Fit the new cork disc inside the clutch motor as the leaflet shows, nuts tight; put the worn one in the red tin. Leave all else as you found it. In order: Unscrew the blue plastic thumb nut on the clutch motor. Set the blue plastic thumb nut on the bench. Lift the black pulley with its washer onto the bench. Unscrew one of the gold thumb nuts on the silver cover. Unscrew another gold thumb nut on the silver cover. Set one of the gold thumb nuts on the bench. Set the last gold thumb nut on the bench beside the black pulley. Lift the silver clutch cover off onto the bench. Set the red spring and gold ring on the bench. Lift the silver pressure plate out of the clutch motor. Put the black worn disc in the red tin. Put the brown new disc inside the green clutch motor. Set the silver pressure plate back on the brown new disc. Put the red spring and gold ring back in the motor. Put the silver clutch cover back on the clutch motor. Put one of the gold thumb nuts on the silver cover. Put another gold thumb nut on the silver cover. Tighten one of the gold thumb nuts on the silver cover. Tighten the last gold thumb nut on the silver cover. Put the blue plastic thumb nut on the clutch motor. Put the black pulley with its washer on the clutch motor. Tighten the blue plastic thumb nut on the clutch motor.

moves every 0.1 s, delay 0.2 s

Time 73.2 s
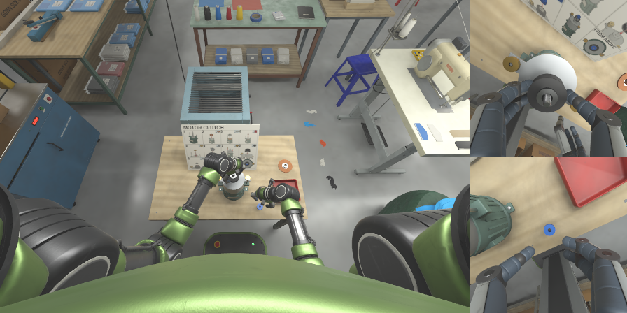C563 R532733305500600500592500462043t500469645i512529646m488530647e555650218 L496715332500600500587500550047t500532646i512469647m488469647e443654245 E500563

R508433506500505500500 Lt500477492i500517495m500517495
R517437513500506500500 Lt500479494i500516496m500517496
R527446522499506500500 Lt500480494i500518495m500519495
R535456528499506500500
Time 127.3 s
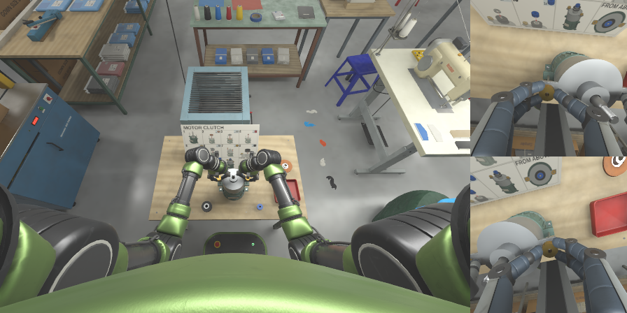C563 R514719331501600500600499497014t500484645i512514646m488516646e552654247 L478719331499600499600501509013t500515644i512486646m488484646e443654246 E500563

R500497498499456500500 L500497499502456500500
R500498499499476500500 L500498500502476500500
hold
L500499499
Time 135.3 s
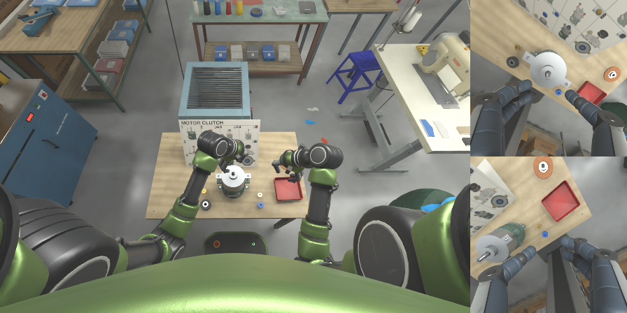C563 R549678319500600500586500450038t500472645i512527646m488527647e550653230 L496680331500600500587500549051t500534645i512466646m488466647e445653250 E500563

R499525499e500527501 L499526499e500527500
R500524499e500527501 L499524499e500527500
R500519499e501527503 L500519499e501527502
R500511499e501519503 L500511499e501518502
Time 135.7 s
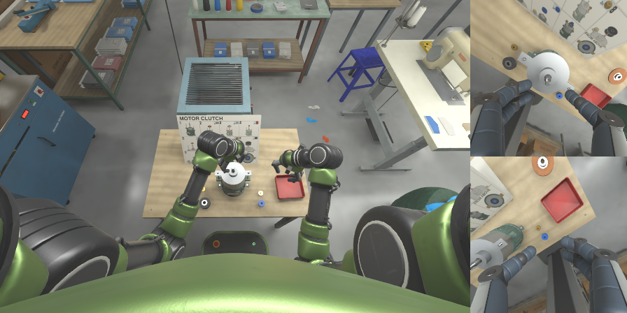C563 R548678319500600500586500450038t500472645i512527646m488527647e550653230 L496680331500600500587500549051t500534645i512466646m488466647e445653250 E500563

hold
hold
hold
L499510499501499500500
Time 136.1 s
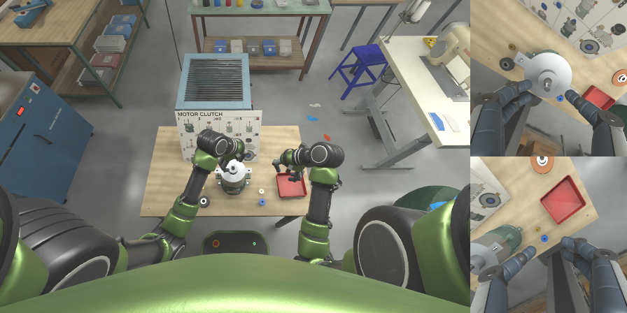C563 R549676319500600500586500450038t500472645i512527646m488527647e550653231 L496678331500600500587500549051t500534645i512466646m488466647e445653250 E500563

L499520499
L499528499
L499530499
L500527500
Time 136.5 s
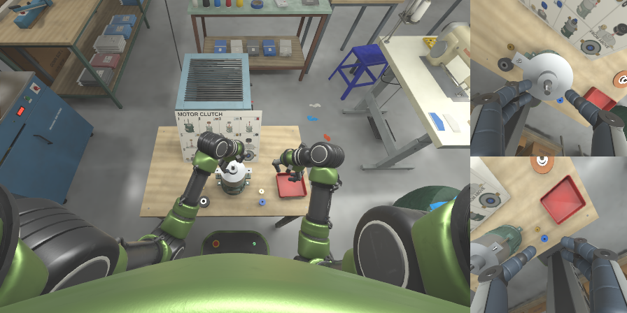C563 R549676319500600500586500450038t500472645i512527646m488527647e550653231 L496682331500600500587500550051t500534645i512466646m488466647e444653249 E500563

L499523499t500496500i500504500m500504500
L500516499i500505500m500505500
L500509499t500496500m500505500
Lt500496500i500505500m500505500
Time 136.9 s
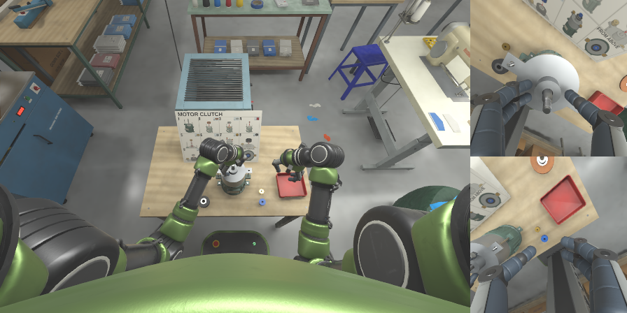C563 R549676319500600500586500450038t500472645i512527646m488527647e550653231 L496691331500600501587500550048t500533645i512468646m488467647e443654247 E500563

Lt500496500i500505500m500505500
Lt500496500i500505500m500505500
Lt500496500i500505500m500505500
Lt500496500i500499500m500505500
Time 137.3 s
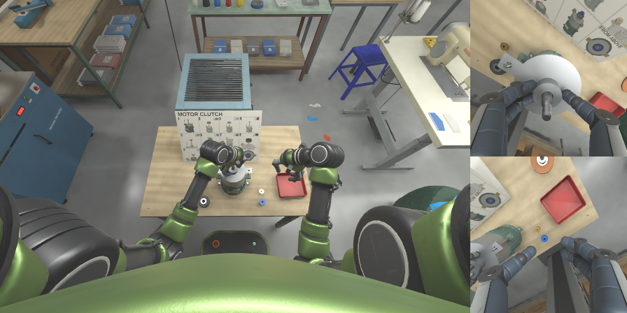C563 R549676319500600500586500450038t500472645i512527646m488527647e550653231 L496692331500600501587500550038t500528645i512473647m488473647e443654246 E500563

Lt500500501i500501500m500501500
R500500499 Lt500488496i500510497m500510497
Lt500477491i500520494m500518494
L499493499m500518494
L499482499t500478492i500520494m500519494
L499470500t500477491i500521493m500520493
L500462500t500474489i500524492m500522492
